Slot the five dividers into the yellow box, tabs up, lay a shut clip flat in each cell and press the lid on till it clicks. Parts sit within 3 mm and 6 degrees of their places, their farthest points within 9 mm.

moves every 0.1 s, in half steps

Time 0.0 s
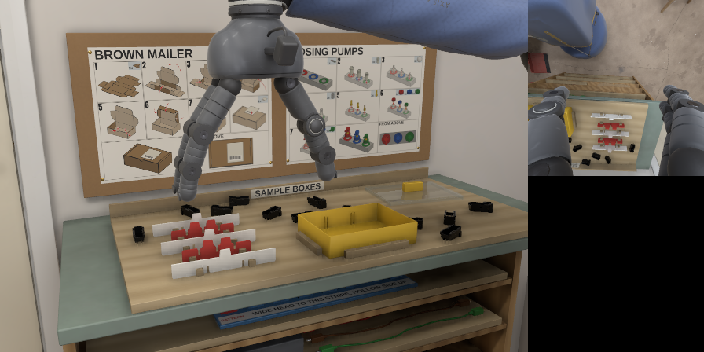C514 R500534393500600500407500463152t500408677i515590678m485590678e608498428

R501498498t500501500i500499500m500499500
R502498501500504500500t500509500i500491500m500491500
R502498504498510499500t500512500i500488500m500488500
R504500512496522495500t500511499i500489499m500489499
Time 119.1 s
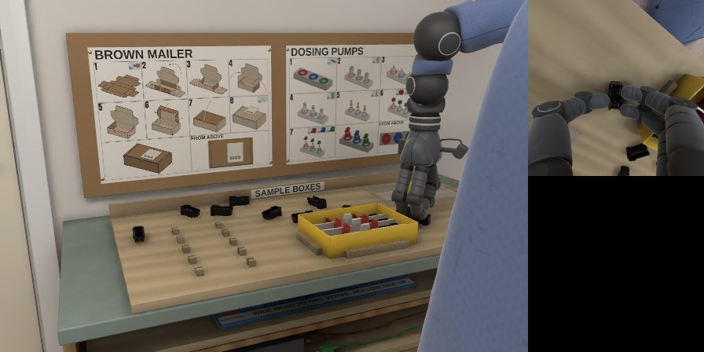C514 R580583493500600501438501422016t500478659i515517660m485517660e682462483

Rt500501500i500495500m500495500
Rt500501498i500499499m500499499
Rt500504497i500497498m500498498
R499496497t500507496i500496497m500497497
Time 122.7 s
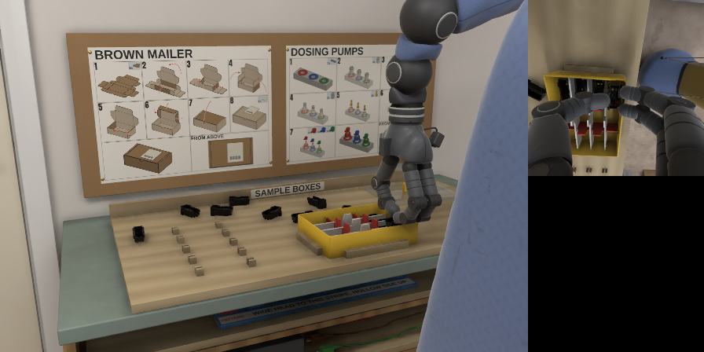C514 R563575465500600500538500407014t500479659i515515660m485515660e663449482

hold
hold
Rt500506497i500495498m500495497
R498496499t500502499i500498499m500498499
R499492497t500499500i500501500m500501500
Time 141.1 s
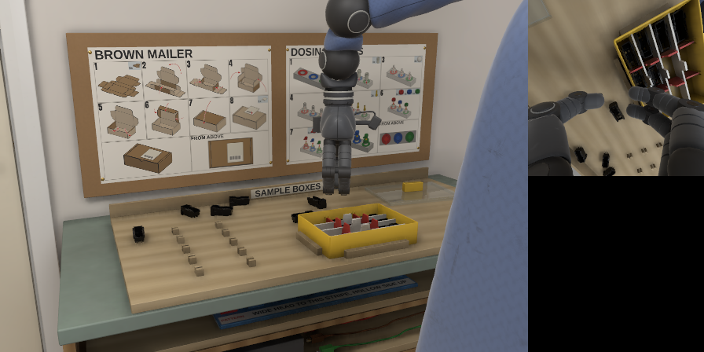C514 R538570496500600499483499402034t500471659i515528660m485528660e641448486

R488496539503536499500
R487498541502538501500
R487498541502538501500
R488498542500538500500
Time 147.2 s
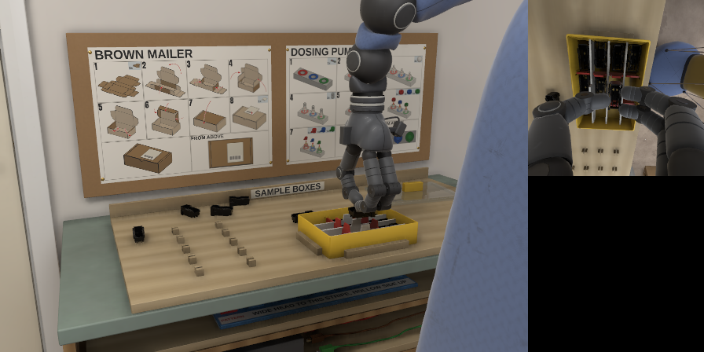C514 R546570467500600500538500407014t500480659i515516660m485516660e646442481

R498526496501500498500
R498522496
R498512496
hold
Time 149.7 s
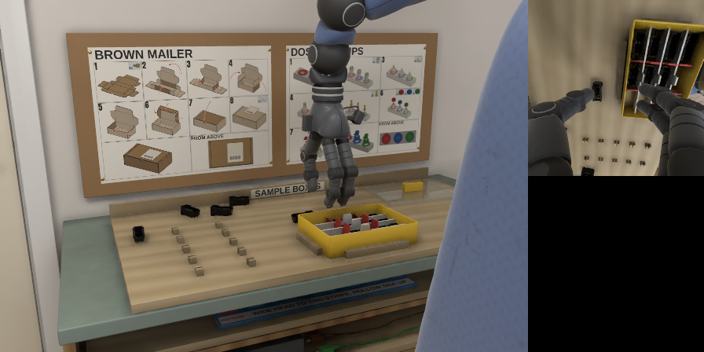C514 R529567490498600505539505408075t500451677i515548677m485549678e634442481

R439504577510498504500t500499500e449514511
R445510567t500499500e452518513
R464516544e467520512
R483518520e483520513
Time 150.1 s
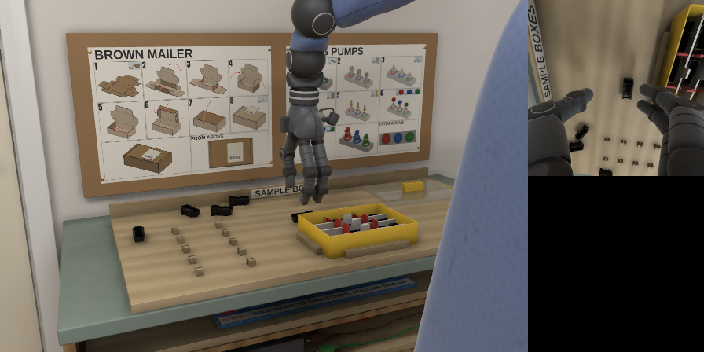C514 R520570502497600507540508409076t500450677i515548678m485549678e624444483

R495512504e495512509
R498502499
R498498496502500501500
hold
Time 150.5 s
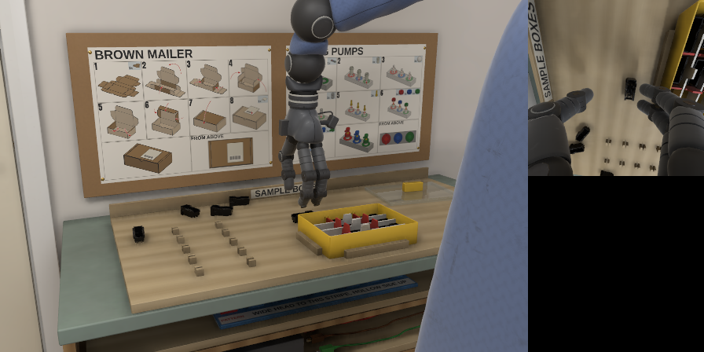C514 R519571503497600508540509409076t500450677i515548678m485549678e623445484

R499498497
hold
R499506497
R499518497
R499526497
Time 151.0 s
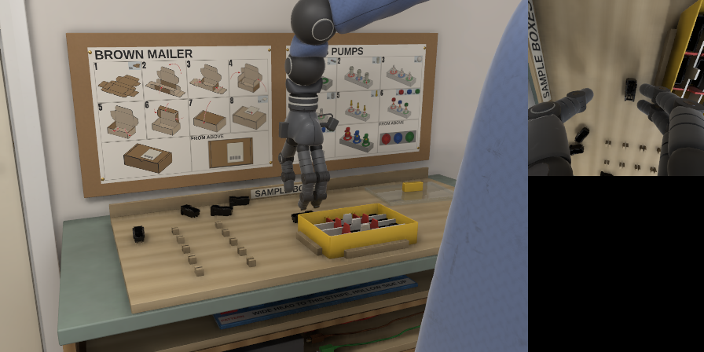C514 R519573503497600508540509409076t500450677i515548678m485549678e623447485

R499526497
R496518502
R493506512
R488500519
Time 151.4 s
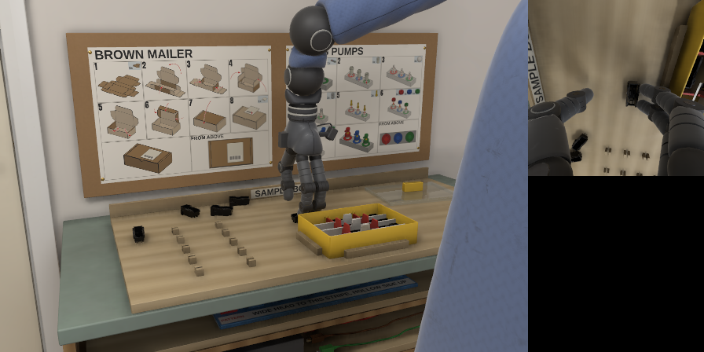C514 R519577503497600508540509409076t500450677i515549678m485549678e622449486

R488498523
R491494518
R497484505
R500484496
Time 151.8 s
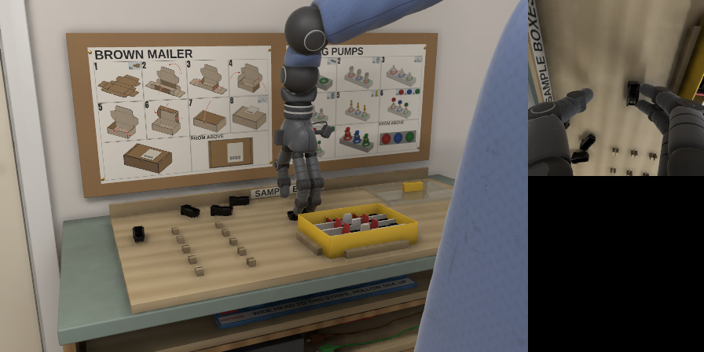C514 R517576508497600508540509409076t500450677i515548678m485549678e620450487

R501488494e502496497
Re498500499
hold
hold
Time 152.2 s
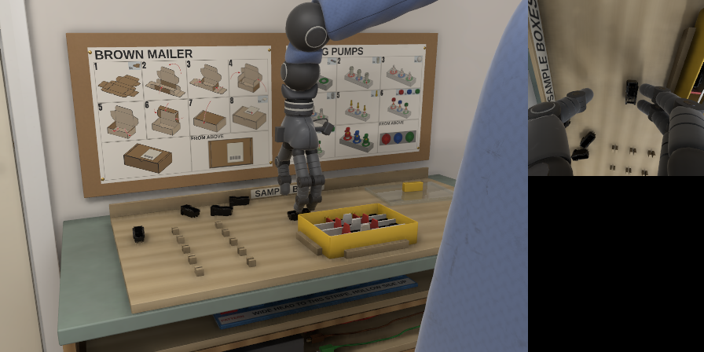C514 R517575507497600508540509409076t500450677i515548678m485549678e621449486

R500486496t500507492i500492490m500492491
R501472491t500511487i500488485m500488486
R507470481494500499500t500513483i500487484m500487484
R512482470490500496500t500511489i500489491m500489490
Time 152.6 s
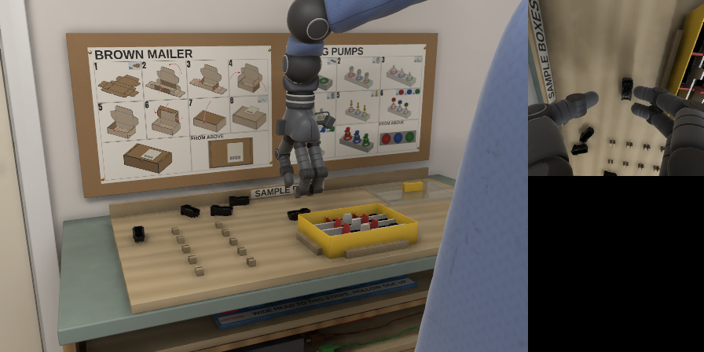C514 R518571505497600506540506408049t500463662i515534662m485534663e622447485

R512512472489500495500i500496496m500491495e496510507
R506540478491500495500i500497499m500497499
R503546488t500502500i500497500m500497500
R501536494498500499500t500502501i500499500m500499500
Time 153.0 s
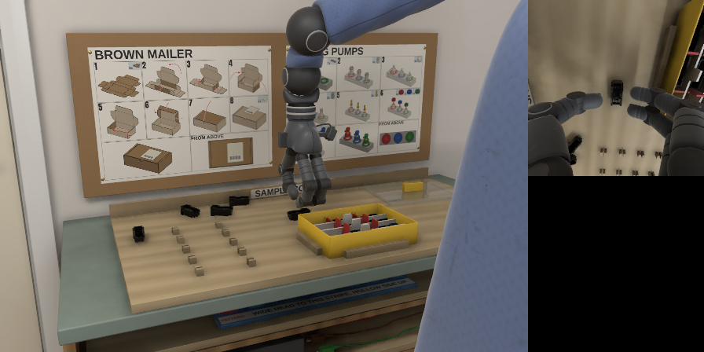C514 R520578501500600501540501408038t500469659i515529660m485529660e621450487

R502516497t500495504i500497499m500497499
Rt500502500i500498500m500499500
R498496496500500500500
hold
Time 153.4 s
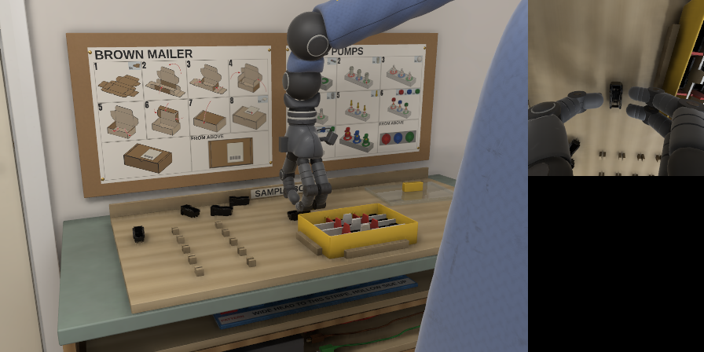C514 R520580501500600500540500408036t500469660i515528660m485527660e621451488

R498500499t500504499i500496500m500496500
R495508497500496500500t500505499i500495500m500495500
R493516493500494500500i500495500m500495500
R494512494t500503500i500495500m500495500
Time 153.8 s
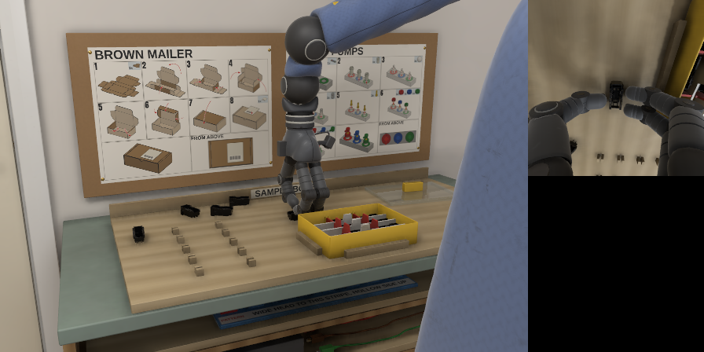C514 R519582500500600500542500409025t500475658i515523660m485523660e619453488

Rt500503500i500495500m500495500
Rt500503500i500495500m500495500
Rt500504500i500495500m500495500
R499498497t500504500i500495500m500495500
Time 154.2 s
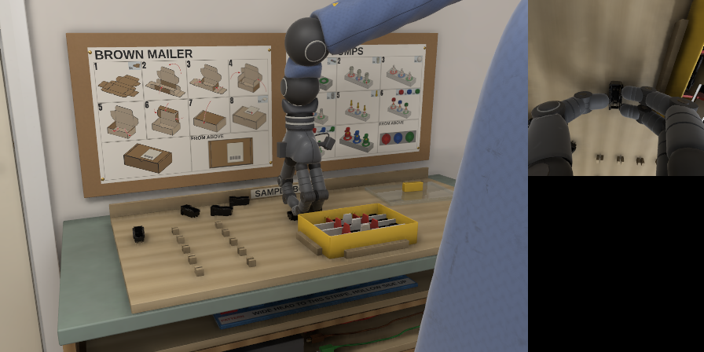C514 R519582500500600500542500409016t500479659i515517660m485517660e619453488

Rt500504500i500495500m500495500
Rt500499500i500499500m500499500
Rt500502498i500498498m500498498
Rt500505496i500496497m500496497
R499496497t500504498i500498499m500498499
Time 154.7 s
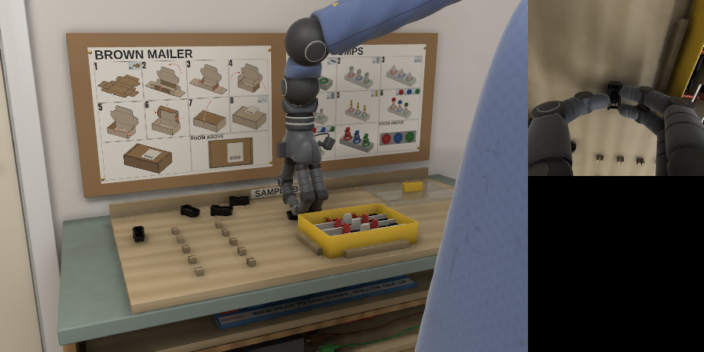C514 R519582500500600500542500409014t500479659i515515660m485515660e619453488

R499486497t500505498i500496499m500496499
R499472497t500506498
R500450496t500506497i500495498m500495498e505476484
R504436490t500507496i500494497m500494497e508466479
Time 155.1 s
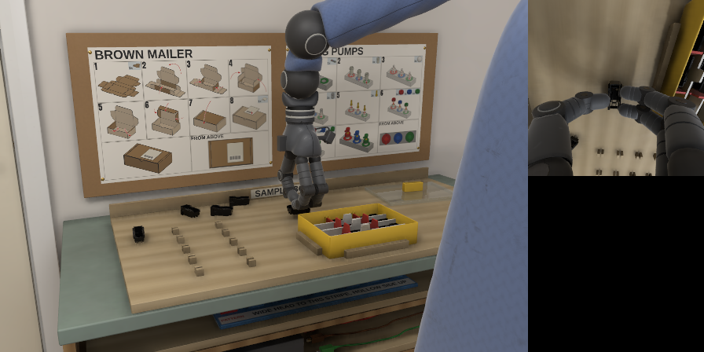C514 R519577500500600500542500409014t500479659i515515661m485515661e620450487

R515438476
R530454459500502500500
R546474437498504499500
R555488421e552490492
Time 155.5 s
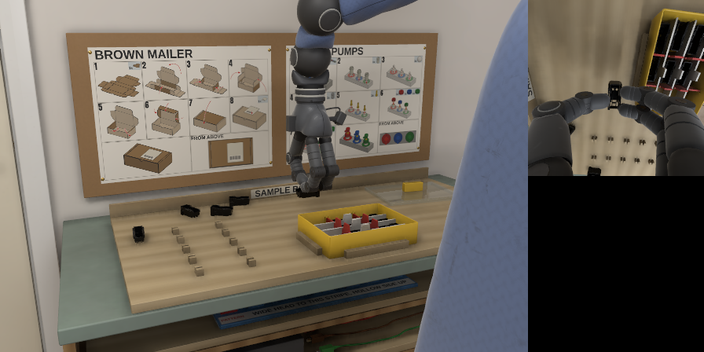C514 R525568493499600500541500409014t500479659i515515660m485515661e628444483

R559496414501502498500e554490493
R562498414501502498500e554492493
R562498414498502499500e553496495
R561498416498502499500e553498495
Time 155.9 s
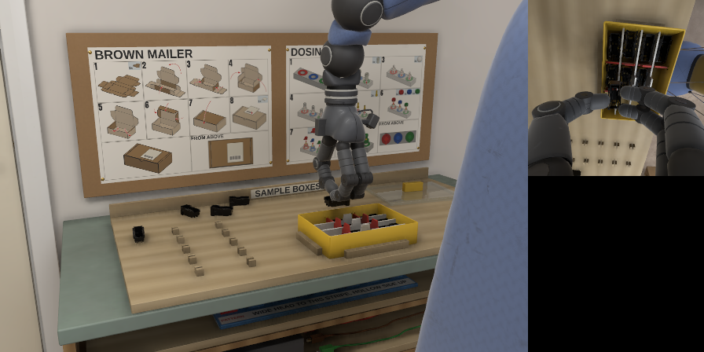C514 R538568475500600501539501408014t500479659i515515660m485515661e640442481

R556500420498502499500e545500495
R550502430498502499500e538500495
R534506448e524504499
R519510469
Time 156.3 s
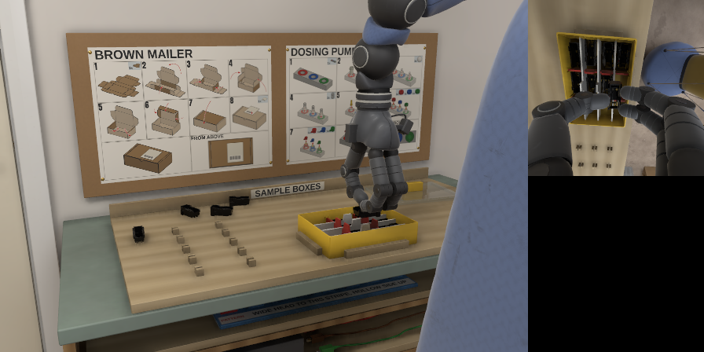C514 R548568462499600501538501408014t500479659i515515660m485515661e647441480

R507508485
hold
hold
hold
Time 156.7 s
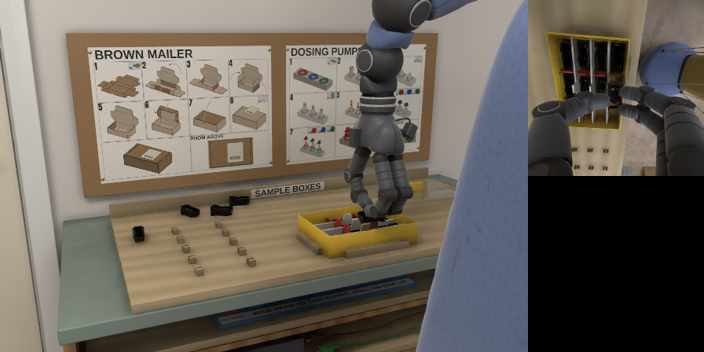C514 R549570460500600500538500408014t500479659i515515660m485515661e648441480

R499508497498502499500
R498520496
R496526495
R496522495
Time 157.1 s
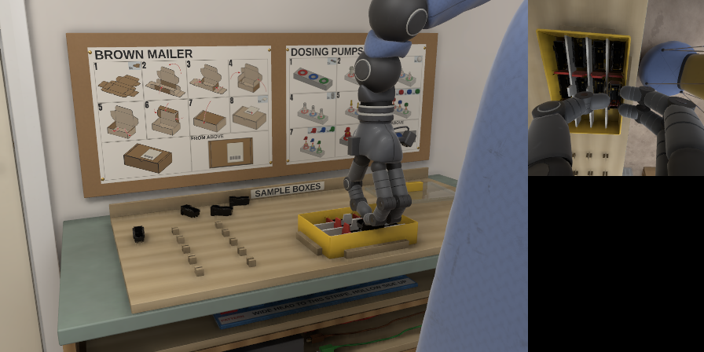C514 R549574459500600499538499407014t500479659i515515660m485515661e646444482

R498512496
hold
hold
R499496497t500506497i500495497m500495497
R499494497t500502499i500498499m500498499
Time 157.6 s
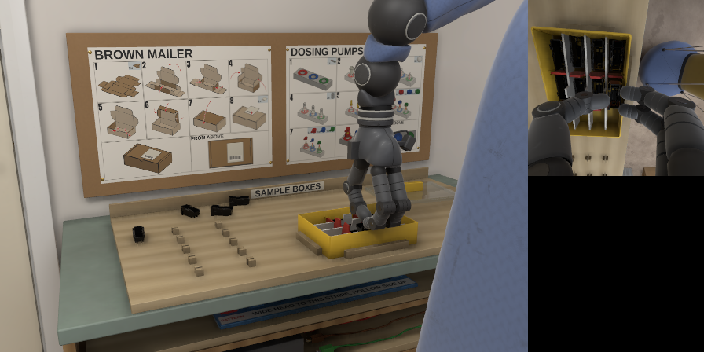C514 R549575459500600499537500407014t500479659i515515660m485515660e645445483

R499492497t500499500i500501500m500501500
R498488499t500498500i500503500m500503500
R494482501t500496500i500504500m500504500
R484476507t500491500i500511500m500511500e494488491
